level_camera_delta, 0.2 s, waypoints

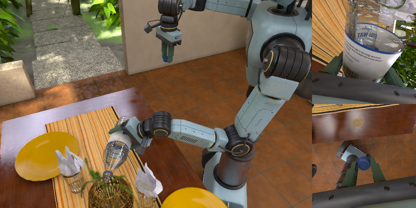R 49 466 856, -1 100 -1, -53 0 85, 30. L -137 684 601, -76 62 21, -58 -79 21, 83. Camera 853, 0 64 77, 100 0 0

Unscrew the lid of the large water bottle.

R500500500500500500494 L497494503506500500498
